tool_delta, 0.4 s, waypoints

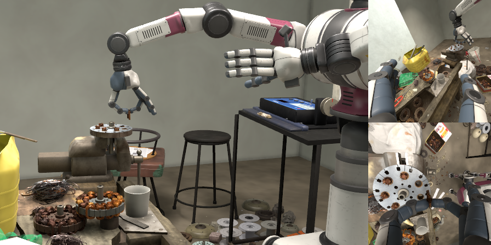R -173 289 1585, 15 99 5, 93 -15 32, 2, tips 0 -11 127, 23 79 145, 0 10 129, -23 77 145. L 141 109 1164, -90 25 34, 42 38 82, 126, tips 0 76 145, 23 -74 147, 0 -74 147, -23 -74 147. Camera 1233, 1 19 98, 100 -3 0

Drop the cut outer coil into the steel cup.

R441493491521517454498t500517489i500500500m500472473r500500500 L500500500
